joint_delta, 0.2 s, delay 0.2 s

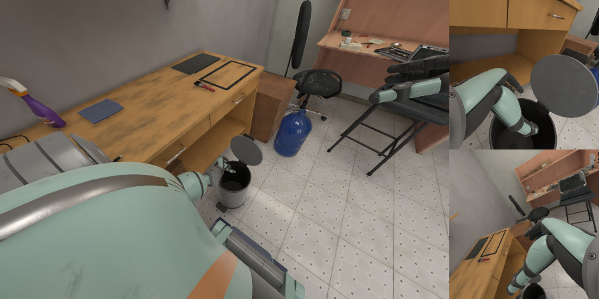R joints 72 41 -40 140 -121 82 -61, 434 -27 1151, 12 86 -50, 99 -17 -4, 96, tips 15 -12 123, 21 106 124, 4 106 125, -13 107 122. L joints -4 25 -22 84 -31 -37 130, 505 302 529, 58 -34 -74, -47 -88 3, 50, tips 15 -2 124, 15 -91 125, 6 -43 75, -10 -40 65. Torso joints 328. Camera 109 45 1267, 50 37 -78, 59 -81 -1

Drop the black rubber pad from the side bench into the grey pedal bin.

L498503500506506499498500t500500500i500500500m499500500r500500500
